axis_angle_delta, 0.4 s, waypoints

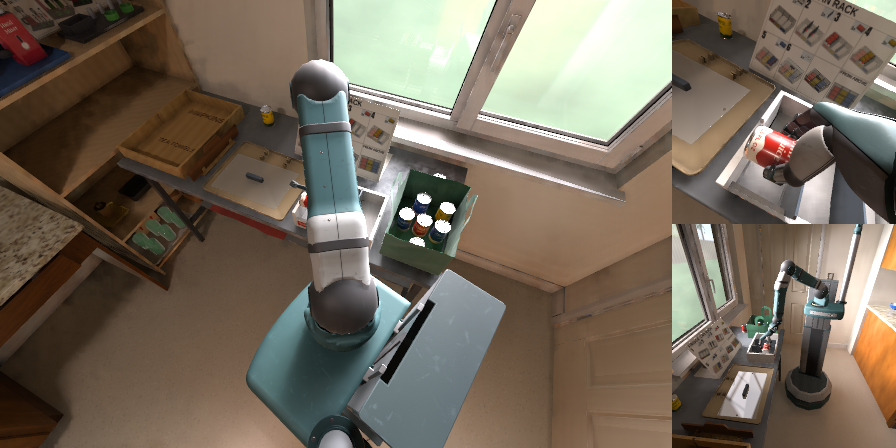R 429 -318 908, 30 24 -92, 25 -95 -17, 47, tips 15 16 124, 21 78 125, 3 78 125. Base. Head -52 58. Camera -17 118 1742, 32 -42 -85, -79 -61 0

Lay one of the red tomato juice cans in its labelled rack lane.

position: -0.1 0.0 -0.8; rotation: -0.69 -0.72 -0.01 3.6; gripper: 3.2; thumb: 0.3 3.6 -1.1; index: -0.1 -2.5 -0.6; middle: 0.1 -1.2 -0.3
base: 0.0 0.0 0.0
